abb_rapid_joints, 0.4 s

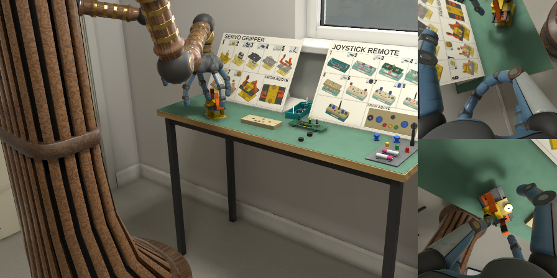R joints -10 15 -26 90 7 -104 135, 563 46 81, 0 0 -100, -15 -99 0, 69, tips 0 6 175, 95 0 179, 0 95 179, -94 0 179. L joints 76 59 -108 95 86 -49 39, 656 286 148, 26 -56 -79, -91 -43 0, 0, tips 0 8 162, 131 0 169, 0 -8 162, -131 0 169. Torso joints 490. Base. Camera -637 -1315 629, 61 70 -37, 74 -67 -6
T_ROB_R: MoveAbsJ [-9.9,15.1,-25.7,90.3,6.9,-103.7,135.0], vmax, fine, tool0;
T_ROB_R: g_MoveTo 69.0;
T_ROB_R: Set_thumb [0.0,5.9,175.2];
T_ROB_R: Set_index [94.8,0.5,179.4];
T_ROB_R: Set_middle [-0.1,94.6,178.7];
T_ROB_R: Set_ring [-94.4,-0.4,178.5];
T_ROB_L: MoveAbsJ [75.6,59.1,-108.0,94.6,86.1,-48.9,39.0], vmax, fine, tool0;
T_ROB_L: g_MoveTo 0.0;
T_ROB_L: Set_thumb [0.0,8.1,162.1];
T_ROB_L: Set_index [131.2,-0.1,168.6];
T_ROB_L: Set_middle [-0.2,-8.4,162.2];
T_ROB_L: Set_ring [-130.9,0.0,168.7];
Set_torso [490.5];
Set_base [0.0,0.0,0.0];

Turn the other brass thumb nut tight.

T_ROB_R: MoveAbsJ [-10.8,14.9,-24.6,91.5,6.3,-104.9,157.2], vmax, fine, tool0;
T_ROB_R: g_MoveTo 74.7;
T_ROB_R: Set_thumb [0.0,0.0,178.6];
T_ROB_R: Set_middle [-0.1,93.8,179.3];
T_ROB_R: Set_ring [-94.7,-0.4,178.5];
T_ROB_L: MoveAbsJ [75.6,59.1,-108.1,94.7,86.1,-48.8,39.1], vmax, fine, tool0;
T_ROB_L: Set_thumb [0.0,6.6,161.1];
T_ROB_L: Set_index [131.3,-0.1,168.5];
T_ROB_L: Set_middle [-0.2,-5.6,160.5];
T_ROB_L: Set_ring [-130.8,0.0,168.7];
Set_base [-0.1,-0.1,0.0];
